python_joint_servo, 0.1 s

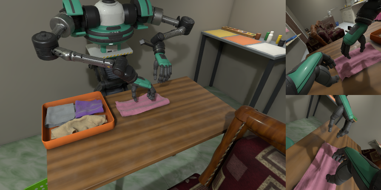R joints 88 35 -91 88 106 -52 -45, 517 -14 50, 0 1 -100, 3 100 1, 56, tips 15 11 124, 21 82 125, 4 82 125, -13 83 122, -28 85 109. L joints 67 65 -75 137 28 -64 85, 457 108 91, 13 -26 -96, -99 0 -13, 30, tips 14 -24 124, 21 -69 125, 4 -70 126, -13 -70 122, -27 -71 109. Torso joints 197. Base. Camera 1140 -333 541, -73 38 -56, 46 89 1
right.servo_j([1.539, 0.611, -1.587, 1.535, 1.846, -0.911, -0.787])
right.gripper.move(0.056)
right.move_thumb(0.015, 0.011, 0.124)
right.move_index(0.021, 0.082, 0.125)
right.move_middle(0.004, 0.082, 0.125)
right.move_ring(-0.013, 0.083, 0.122)
right.move_little(-0.028, 0.085, 0.109)
left.servo_j([1.166, 1.130, -1.308, 2.387, 0.491, -1.111, 1.475])
left.gripper.move(0.030)
left.move_thumb(0.014, -0.024, 0.124)
left.move_index(0.021, -0.069, 0.125)
left.move_middle(0.004, -0.070, 0.126)
left.move_ring(-0.013, -0.070, 0.122)
left.move_little(-0.027, -0.071, 0.109)
torso.move(0.197)
base.move(0.000, 0.000, 0.000)

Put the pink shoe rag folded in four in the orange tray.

right.servo_j([1.517, 0.598, -1.596, 1.509, 1.847, -0.894, -0.817])
right.gripper.move(0.057)
right.move_index(0.021, 0.083, 0.125)
right.move_middle(0.004, 0.083, 0.125)
left.servo_j([1.166, 1.130, -1.309, 2.386, 0.491, -1.110, 1.475])
left.move_thumb(0.015, -0.024, 0.125)
left.move_middle(0.004, -0.069, 0.126)
left.move_ring(-0.013, -0.069, 0.122)
left.move_little(-0.027, -0.072, 0.109)
